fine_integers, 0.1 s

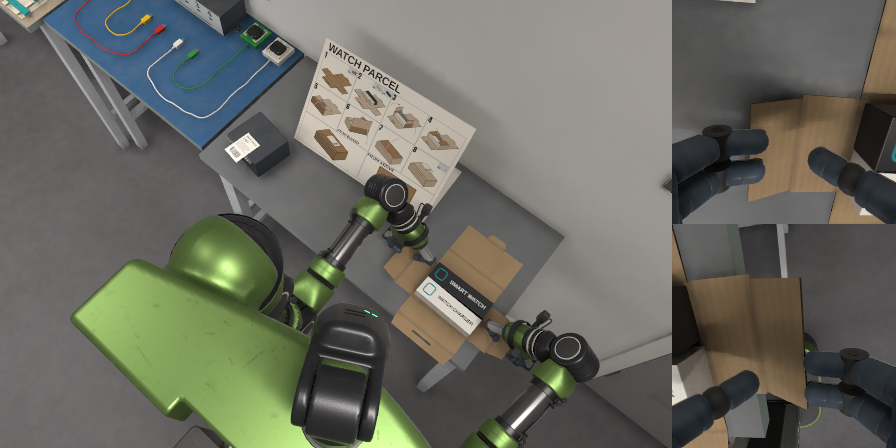R 446 -160 26, 0 11 -99, 0 -99 -11, 29, tips 0 -25 130, 12 21 130, -12 21 130. L 481 146 32, 0 -10 -99, 0 -99 10, 27, tips 0 25 129, 12 -18 128, -12 -19 128. Base. Camera -2 -26 1349, 30 25 -92, 65 -76 1
44561,-16002,2616,-30299,8,-56,2927,0,-2539,12991,1151,2119,13000,-1152,2076,12950,48071,14595,3204,30402,62,-21,2657,0,2474,12902,1151,-1843,12761,-1152,-1943,12841,0,0,0

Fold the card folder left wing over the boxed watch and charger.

44614,-17104,654,-30367,13,-56,2723,0,-2516,12983,1152,2000,12928,-1151,1881,12897,48061,16018,1204,30376,62,-21,2751,0,2481,12895,1152,-2065,12967,-1151,-2107,12994,-1,20,2
